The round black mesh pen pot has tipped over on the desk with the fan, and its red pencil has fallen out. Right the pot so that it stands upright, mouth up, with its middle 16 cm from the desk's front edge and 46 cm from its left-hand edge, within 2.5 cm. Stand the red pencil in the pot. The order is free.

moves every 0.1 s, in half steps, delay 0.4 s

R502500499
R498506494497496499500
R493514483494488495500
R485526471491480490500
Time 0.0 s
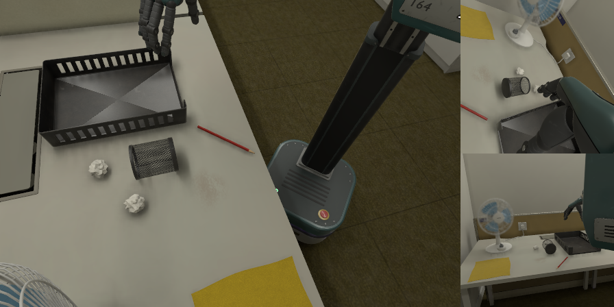C557 R480589378500600501453501412096t515488623i521606624m504606625r487607622l472604602e522480445

R478538463488474487500
R474544458485470486500
R475546453485468486500
R476544451485468486500
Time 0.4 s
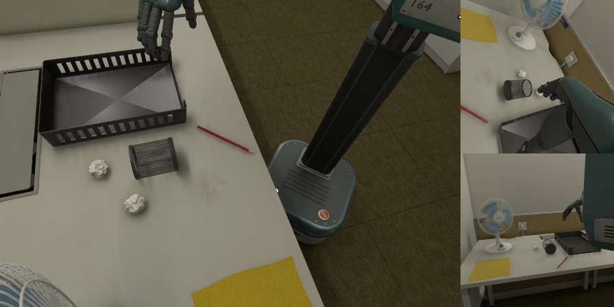C557 R478592375504600497460499408096t515488623i521606624m504606625r487607622l472604602e516489450

R476544451484468484500
R475544453484470484500
R475544453485470486500
R475544453485468486500
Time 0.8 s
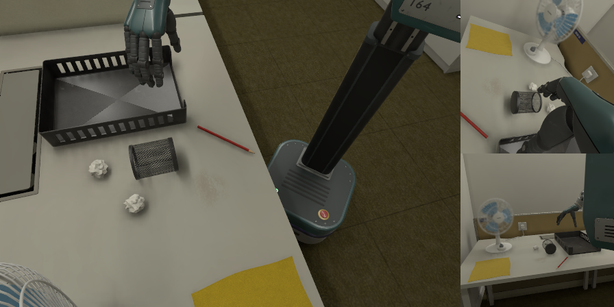C557 R473601365517598489482492402096t515488623i521606624m504606625r487607622l472604602e501514454

R475546453485468486500
R475546453485468486500
R475544453484470484500
R479540460487474485500
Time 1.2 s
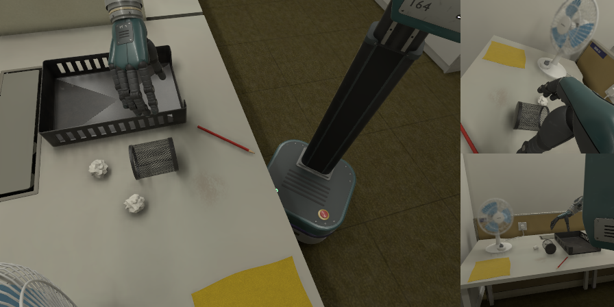C557 R466612354534593483506480402096t515488623i521606624m504606625r487607622l472604602e490536446

R484530469489480491500
R493516483494486495500
R501506496
R503500501500500500500
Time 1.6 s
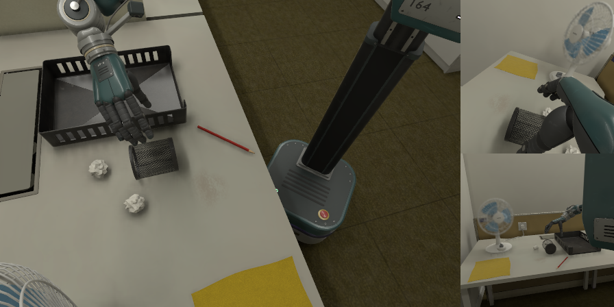C557 R461620345546587482522469407096t515488623i521606624m504606625r487607622l472604602e484558428

hold
hold
R501516496
R500546487
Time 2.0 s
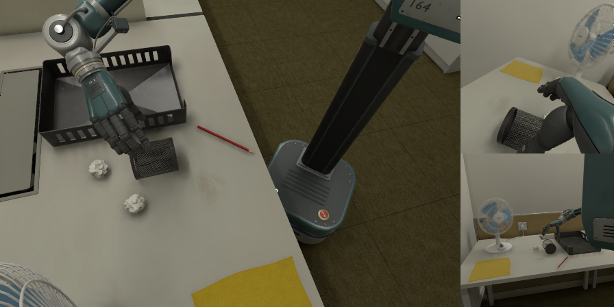C557 R460623343549585483527466410096t515488623i521606624m504606625r487607622l472604602e484563422

R500566481
R502568479
R505560482t500506501i500494501m500494500r500494500l500496502
R508550485t500511501i500489501m500488500r500488500l500491504
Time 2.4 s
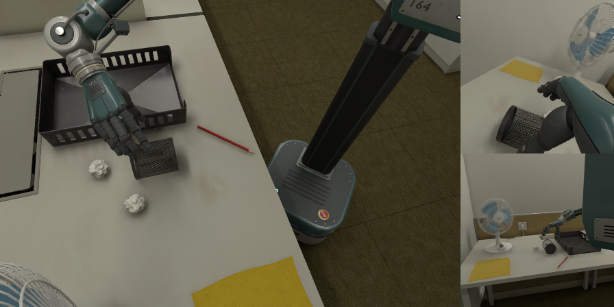C557 R460627342549585482527466410096t515488623i521606624m504606625r487607622l472604602e484566419

R505532490t500511501i500488501m500488500r500488500
Rt500512500i500488500m500488500r500488500
Rt500506500i500498500m500498500r500494500l501495503
R505496503t500507501i500497500m500499500r500495500l501494503
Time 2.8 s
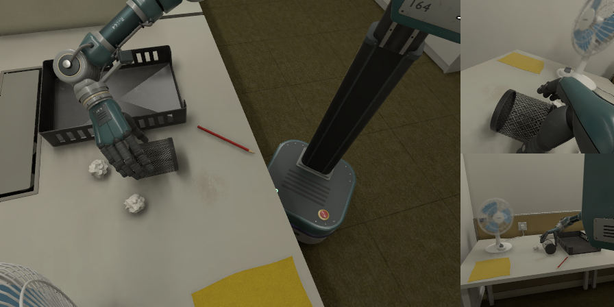C557 R460640338550585482527466410091t515494624i521599625m504601625r488601622l472600604e486575409

Rt500515501i500494501m500498500r500499500
Rt501523500i500488501m500494500r500497500
hold
Ri500487500l500499500
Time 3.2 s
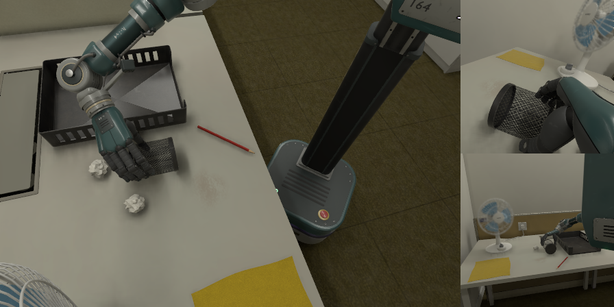C557 R460642337549585482527466410075t515502625i521592625m504592625r487591622l473592608e486576407

hold
Rt500521499
Ri500488500r500496500
R505496503
hold
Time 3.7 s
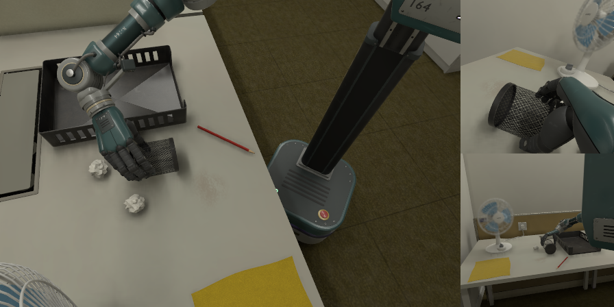C557 R460642337549585482527466410073t515504625i521591626m504591625r487591622l473589609e486576408

R504496501
hold
hold
R506468500496498501500
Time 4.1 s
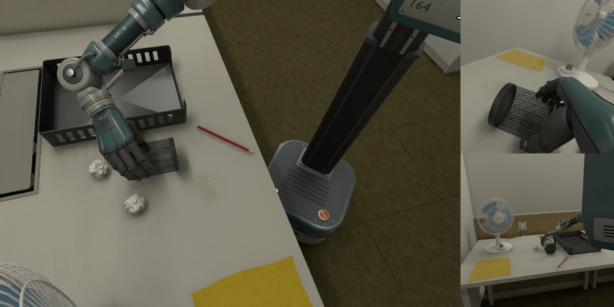C557 R460642337549585482527466410072t515504625i521591626m504591625r487591621l473589609e486575408

R510440497493496504500
R512432498488492508500
R513444496485490507500
R510466497491492505500
hold
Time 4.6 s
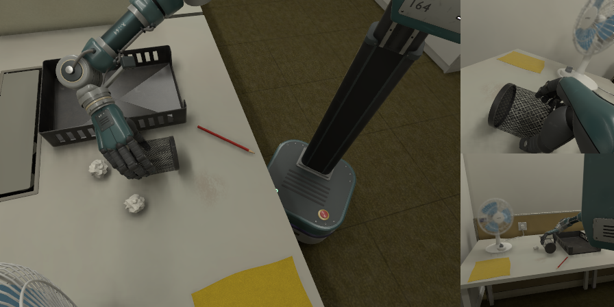C557 R461636337548586481528464411073t515504625i521591626m504591625r487591621l473589609e485572412

hold
R503498501499500498500
hold
hold
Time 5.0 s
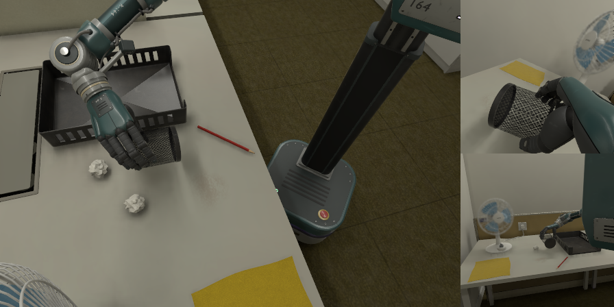C557 R462629336546586478535460415072t515504625i521591626m504591625r487591621l473589609e484569415

R510496497495496504500
R515496493488490508500
R520498491480486510500
R524498490476482512500
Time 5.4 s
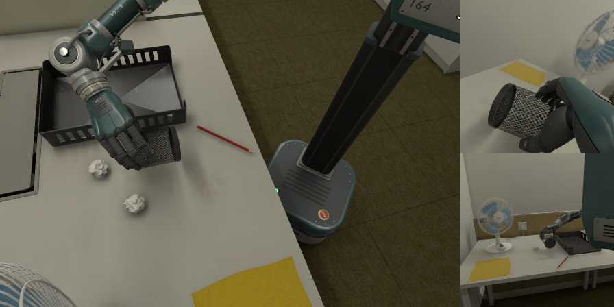C557 R462629336547586478534459415073t515504625i521591626m504591625r487591621l473589609e484569415

R527498487475478514500e502510487
R527498485473478515500e502508485
R527498485473478515500
R527498487473478515500
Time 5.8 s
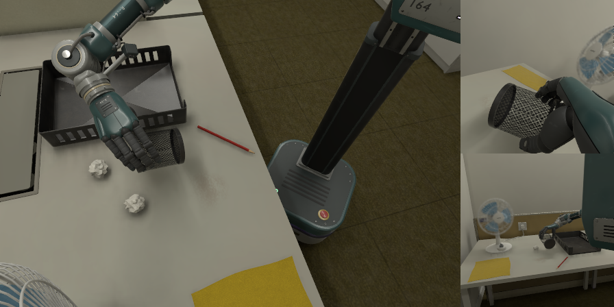C557 R465629334543586471545452425073t515504625i521591626m504591625r487591621l473589609e485570415

R527498487473478515500
R527498487473478515500
R527498487473478515500
R527498487473478515500
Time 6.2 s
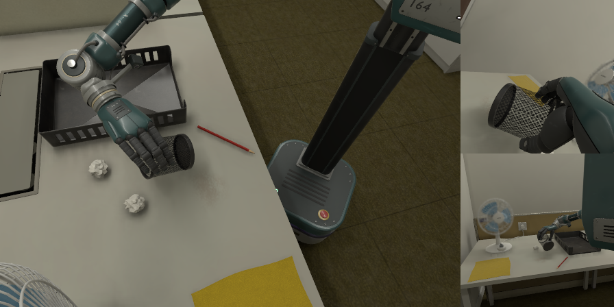C557 R470629330539583461562445444073t515504625i521591626m504591625r487591621l473589609e485572413

R527498485473478515500
R525498486473478515500
R525498486473478515500
R527498487473478515500
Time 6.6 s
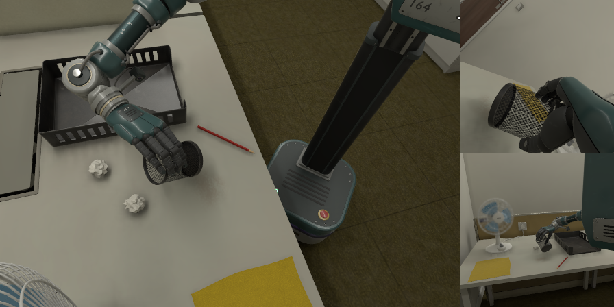C557 R475628327538579451576443467073t515504625i521591626m504591625r487591621l473589609e486574411

R525498486473480515500
R525500486473478515500
R527500485473478515500
R525498486473478515500
